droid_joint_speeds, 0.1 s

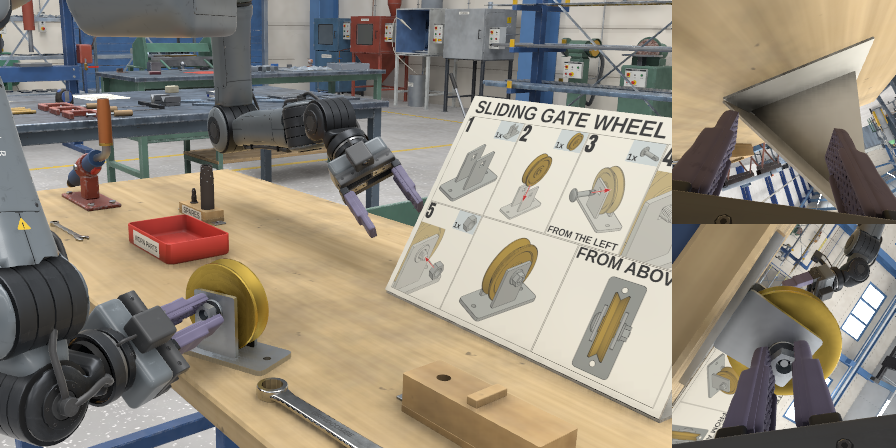R joints -28 70 -27 65 -27 94 48, 209 -480 56, 39 92 1, -68 28 68, 18. L joints -5 9 -48 114 0 -50 -30, 387 -111 87, 56 -58 -59, 83 34 45, 70. Torso joints 513. Base. Camera 458 -1193 355, -14 96 -25, 99 15 1

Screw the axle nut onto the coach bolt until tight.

[0.56, 0.07, -0.63, -0.15, -0.62, 0.12, 1.39, 1.00, 0.00, 0.00, 0.00, 0.00, 0.00, 0.00, 0.00, 0.25, 0.000, 0.000, 0.000, 0.00]
